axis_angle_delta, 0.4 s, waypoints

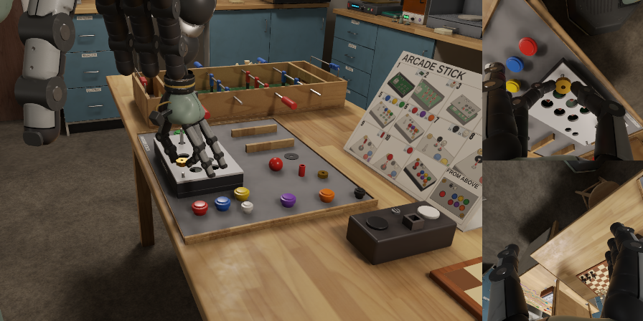R 492 -265 417, 0 0 -100, 0 100 0, 126, tips 0 -75 145, 23 74 147, 0 74 147, -23 74 147. L 348 247 103, 0 0 -100, -97 26 0, 19, tips 0 20 144, 23 -85 143, 0 -17 146, -23 -85 143. Base. Camera 655 -545 507, -20 88 -44, 97 23 2

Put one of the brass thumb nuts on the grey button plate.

right position: 0.1 0.0 0.0
left position: 0.0 0.2 -1.8; rotation: 0.05 0.59 -0.80 0.1; gripper: 0.5; thumb: 0.0 -1.0 -0.3; index: 0.0 0.0 0.0; middle: 0.0 1.5 -0.6; ring: 0.0 0.0 0.0
base: 0.0 0.0 0.0
